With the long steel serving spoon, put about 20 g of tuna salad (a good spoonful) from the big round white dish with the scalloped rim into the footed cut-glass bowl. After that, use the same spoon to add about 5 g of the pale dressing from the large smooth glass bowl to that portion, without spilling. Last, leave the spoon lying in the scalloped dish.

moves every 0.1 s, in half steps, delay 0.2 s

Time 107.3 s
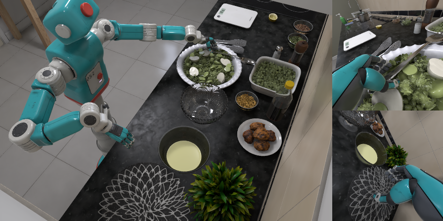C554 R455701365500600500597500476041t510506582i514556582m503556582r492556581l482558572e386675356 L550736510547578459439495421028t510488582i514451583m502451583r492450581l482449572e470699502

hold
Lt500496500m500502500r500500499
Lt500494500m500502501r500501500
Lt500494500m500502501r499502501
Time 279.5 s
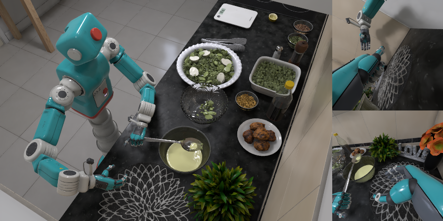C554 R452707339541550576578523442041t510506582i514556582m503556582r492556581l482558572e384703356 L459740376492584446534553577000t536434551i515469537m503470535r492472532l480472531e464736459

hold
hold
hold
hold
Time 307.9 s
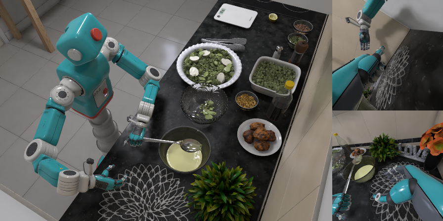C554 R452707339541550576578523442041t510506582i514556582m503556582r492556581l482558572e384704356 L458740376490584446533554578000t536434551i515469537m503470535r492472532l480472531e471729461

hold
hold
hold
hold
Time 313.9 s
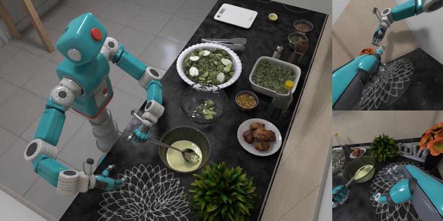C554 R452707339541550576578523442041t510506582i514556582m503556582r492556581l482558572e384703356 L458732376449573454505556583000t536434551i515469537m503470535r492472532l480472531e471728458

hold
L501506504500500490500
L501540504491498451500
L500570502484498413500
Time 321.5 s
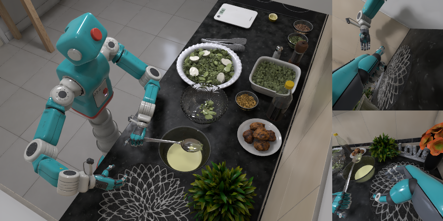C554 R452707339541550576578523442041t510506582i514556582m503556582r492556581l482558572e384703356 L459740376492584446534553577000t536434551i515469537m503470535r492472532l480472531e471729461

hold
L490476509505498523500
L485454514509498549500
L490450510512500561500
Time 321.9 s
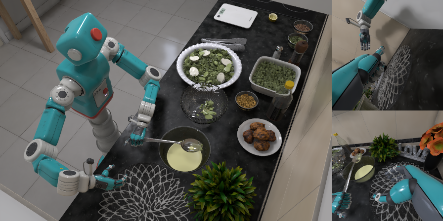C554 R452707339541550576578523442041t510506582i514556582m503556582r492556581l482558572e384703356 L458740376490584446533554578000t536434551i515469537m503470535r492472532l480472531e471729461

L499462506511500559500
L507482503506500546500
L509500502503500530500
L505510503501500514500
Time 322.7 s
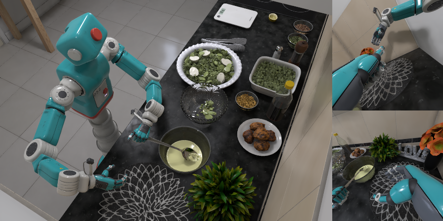C554 R452707339541550576578523442041t510506582i514556582m503556582r492556581l482558572e384703356 L458733377449573454504556583000t536434551i515469537m503470535r492472532l480472531e470730460

hold
hold
hold
L499498504
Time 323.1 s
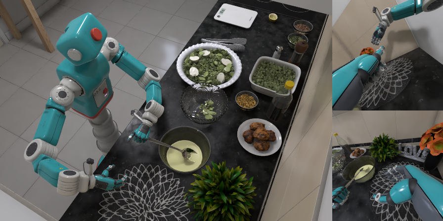C554 R452707339541550576578523442041t510506582i514556582m503556582r492556581l482558572e384703356 L458733377449573453504556583000t536434551i515469537m503470535r492472532l480472531e469730459

L499506504500500490500
L501540504493500450500
L501570504484500413500e499508513
L507556503483500418500e500504510
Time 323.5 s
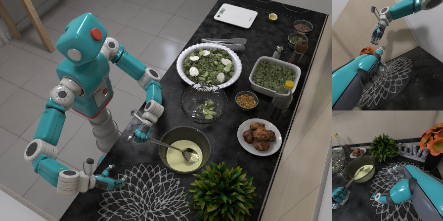C554 R452707339541550576578523442041t510506582i514556582m503556582r492556581l482558572e384703356 L458735377454575453507556583000t536434551i515469537m503470535r492472532l480472531e470730459

L511522502489500445500e505496503
L505490503
L495472503500500498500
L489474505
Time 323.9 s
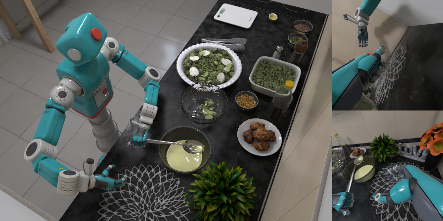C554 R452707339541550576578523442041t510506582i514556582m503556582r492556581l482558572e384703356 L461744377494584446534553577000t536434551i515469537m503470535r492472532l480472531e470731462

L487486505
hold
hold
hold
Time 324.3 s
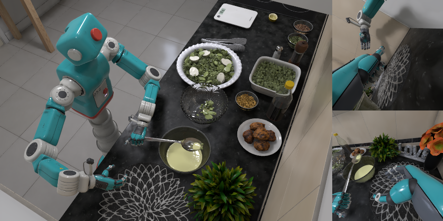C554 R452707339541550576578523442041t510506582i514556582m503556582r492556581l482558572e384704356 L459740377492584446534554577000t536434551i515469537m503470535r492472532l480472531e471730462

hold
hold
hold
hold
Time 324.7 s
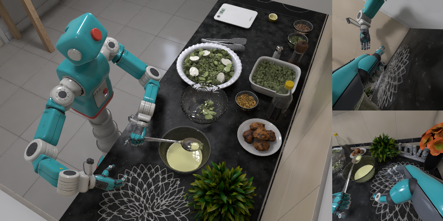C554 R452707339541550576578523442041t510506582i514556582m503556582r492556581l482558572e384704356 L459740377492584446534554577000t536434551i515469537m503470535r492472532l480472531e471730462

hold
hold
hold
hold
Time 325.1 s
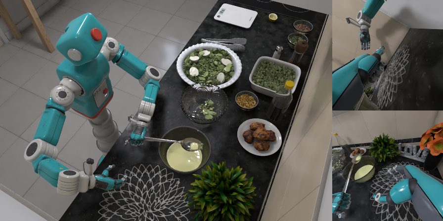C554 R452707339541550576578523442041t510506582i514556582m503556582r492556581l482558572e384704356 L459740377492584446534554577000t536434551i515469537m503470535r492472532l480472531e471730462

hold
hold
hold
hold
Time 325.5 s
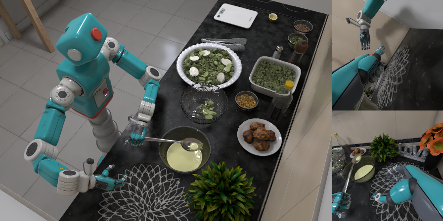C554 R452707339541550576578523442041t510506582i514556582m503556582r492556581l482558572e384704356 L459740377492584446534554577000t536434551i515469537m503470535r492472532l480472531e471730462

hold
hold
hold
hold
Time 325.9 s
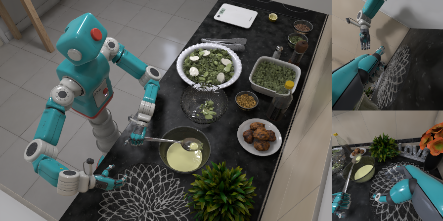C554 R452707339541550576578523442041t510506582i514556582m503556582r492556581l482558572e384704356 L459740377492584446534554577000t536434551i515469537m503470535r492472532l480472531e471730462

hold
hold
hold
hold
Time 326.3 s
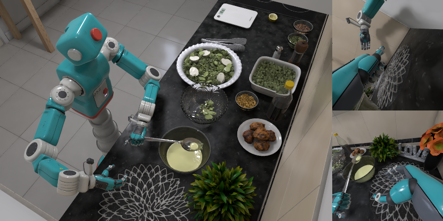C554 R452707339541550576578523442041t510506582i514556582m503556582r492556581l482558572e384704356 L459740377492584446534554577000t536434551i515469537m503470535r492472532l480472531e471730462

hold
hold
hold
hold
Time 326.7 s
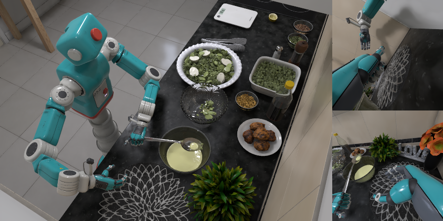C554 R452707339541550576578523442041t510506582i514556582m503556582r492556581l482558572e384704356 L459740377492584446534554577000t536434551i515469537m503470535r492472532l480472531e471730462

hold
hold
hold
hold
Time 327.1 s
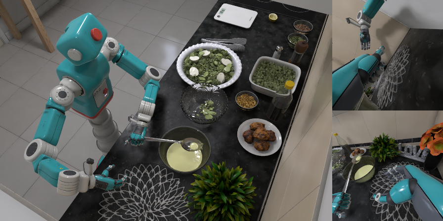C554 R452707339541550576578523442041t510506582i514556582m503556582r492556581l482558572e384704356 L459740377492584446534554577000t536434551i515469537m503470535r492472532l480472531e471730462

hold
hold
hold
hold
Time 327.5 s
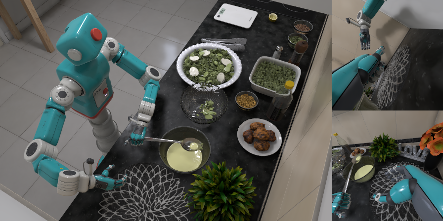C554 R452707339541550576578523442041t510506582i514556582m503556582r492556581l482558572e384704356 L459740377492584446534554577000t536434551i515469537m503470535r492472532l480472531e471730462

hold
hold
hold
hold
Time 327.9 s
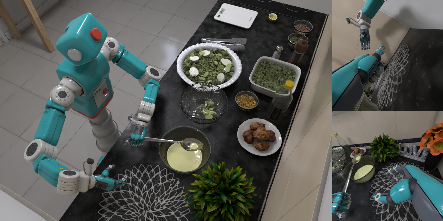C554 R452707339541550576578523442041t510506582i514556582m503556582r492556581l482558572e384704356 L459740377492584446534554577000t536434551i515469537m503470535r492472532l480472531e471730462

hold
hold
hold
hold
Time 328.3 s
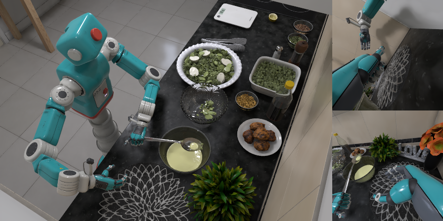C554 R452707339541550576578523442041t510506582i514556582m503556582r492556581l482558572e384704356 L459740377492584446534554577000t536434551i515469537m503470535r492472532l480472531e471730462

hold
hold
hold
hold
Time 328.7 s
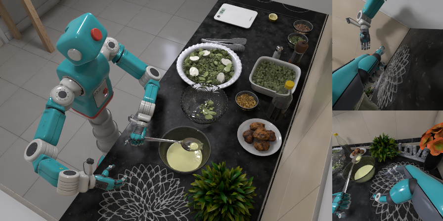C554 R452707339541550576578523442041t510506582i514556582m503556582r492556581l482558572e384704356 L459740377492584446534554577000t536434551i515469537m503470535r492472532l480472531e471730462

hold
hold
hold
hold
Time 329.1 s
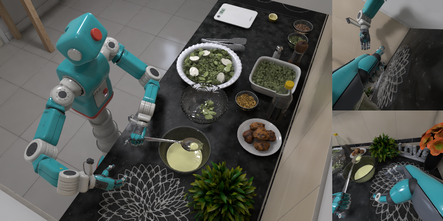C554 R452707339541550576578523442041t510506582i514556582m503556582r492556581l482558572e384704356 L459740377492584446534554577000t536434551i515469537m503470535r492472532l480472531e471730462

hold
hold
hold
hold
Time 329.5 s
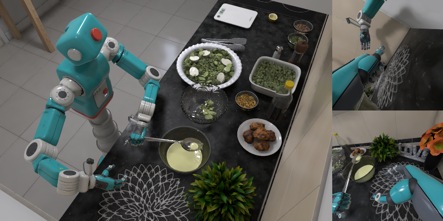C554 R452707339541550576578523442041t510506582i514556582m503556582r492556581l482558572e384704356 L459740377492584446534554577000t536434551i515469537m503470535r492472532l480472531e471730462

hold
hold
hold
hold
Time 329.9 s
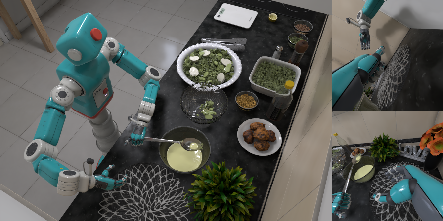C554 R452707339541550576578523442041t510506582i514556582m503556582r492556581l482558572e384704356 L459740377492584446534554577000t536434551i515469537m503470535r492472532l480472531e471730462

hold
hold
hold
hold
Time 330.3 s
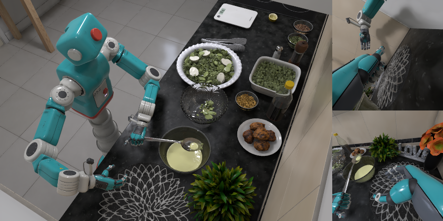C554 R452707339541550576578523442041t510506582i514556582m503556582r492556581l482558572e384704356 L459740377492584446534554577000t536434551i515469537m503470535r492472532l480472531e471730462

hold
hold
hold
hold
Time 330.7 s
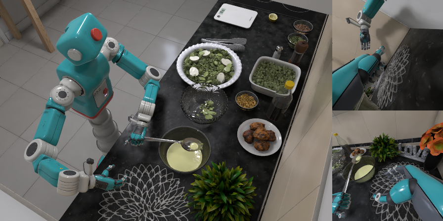C554 R452707339541550576578523442041t510506582i514556582m503556582r492556581l482558572e384704356 L459740377492584446534554577000t536434551i515469537m503470535r492472532l480472531e471730462

hold
hold
hold
hold
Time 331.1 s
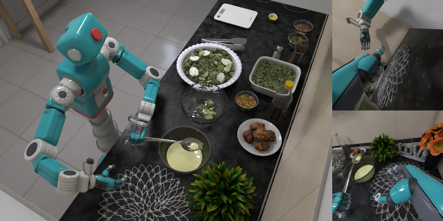C554 R452707339541550576578523442041t510506582i514556582m503556582r492556581l482558572e384704356 L459740377492584446534554577000t536434551i515469537m503470535r492472532l480472531e471730462

hold
hold
hold
hold
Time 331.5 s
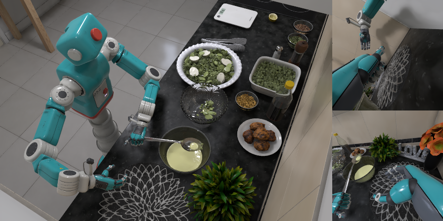C554 R452707339541550576578523442041t510506582i514556582m503556582r492556581l482558572e384704356 L459740377492584446534554577000t536434551i515469537m503470535r492472532l480472531e471730462

hold
hold
hold
hold
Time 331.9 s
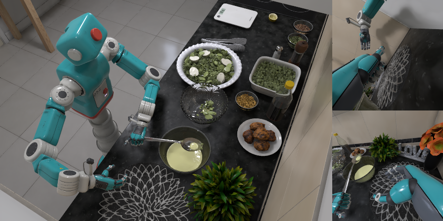C554 R452707339541550576578523442041t510506582i514556582m503556582r492556581l482558572e384704356 L459740377492584446534554577000t536434551i515469537m503470535r492472532l480472531e471730462

hold
hold
hold
hold
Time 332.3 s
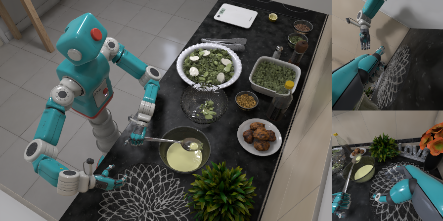C554 R452707339541550576578523442041t510506582i514556582m503556582r492556581l482558572e384704356 L459740377492584446534554577000t536434551i515469537m503470535r492472532l480472531e471730462

hold
hold
hold
hold
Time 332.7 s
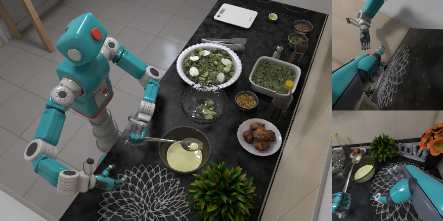C554 R452707339541550576578523442041t510506582i514556582m503556582r492556581l482558572e384704356 L459740377492584446534554577000t536434551i515469537m503470535r492472532l480472531e471730462

hold
hold
hold
hold
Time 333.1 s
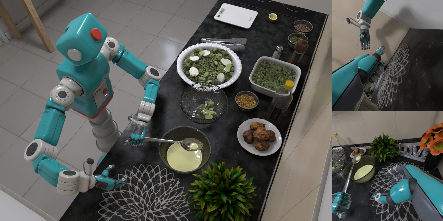C554 R452707339541550576578523442041t510506582i514556582m503556582r492556581l482558572e384704356 L459740377492584446534554577000t536434551i515469537m503470535r492472532l480472531e471730462

hold
hold
hold
hold
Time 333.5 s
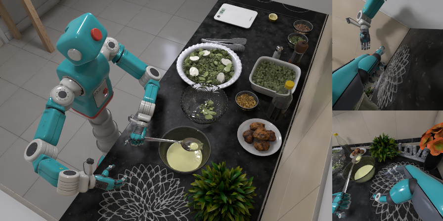C554 R452707339541550576578523442041t510506582i514556582m503556582r492556581l482558572e384704356 L459740377492584446534554577000t536434551i515469537m503470535r492472532l480472531e471730462

hold
hold
hold
hold
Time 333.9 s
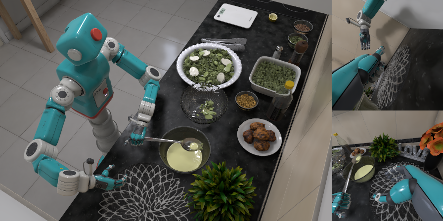C554 R452707339541550576578523442041t510506582i514556582m503556582r492556581l482558572e384704356 L459740377492584446534554577000t536434551i515469537m503470535r492472532l480472531e471730462

hold
hold
hold
hold
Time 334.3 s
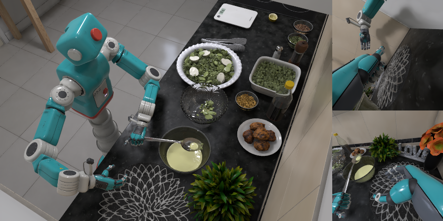C554 R452707339541550576578523442041t510506582i514556582m503556582r492556581l482558572e384704356 L459740377492584446534554577000t536434551i515469537m503470535r492472532l480472531e471730462

hold
hold
hold
hold
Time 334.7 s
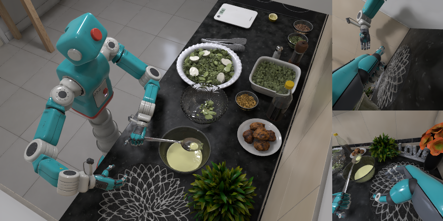C554 R452707339541550576578523442041t510506582i514556582m503556582r492556581l482558572e384704356 L459740377492584446534554577000t536434551i515469537m503470535r492472532l480472531e471730462

hold
hold
hold
hold
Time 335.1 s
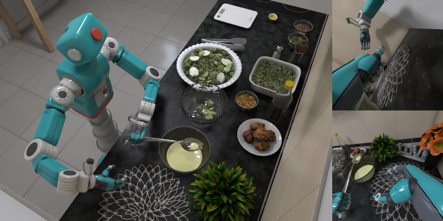C554 R452707339541550576578523442041t510506582i514556582m503556582r492556581l482558572e384704356 L459740377492584446534554577000t536434551i515469537m503470535r492472532l480472531e471730462

hold
hold
hold
hold
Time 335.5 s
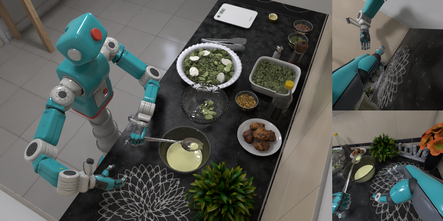C554 R452707339541550576578523442041t510506582i514556582m503556582r492556581l482558572e384704356 L459740377492584446534554577000t536434551i515469537m503470535r492472532l480472531e471730462

L497490503
L494482499500498498500
L493470495500494498500
L490458492500492498500
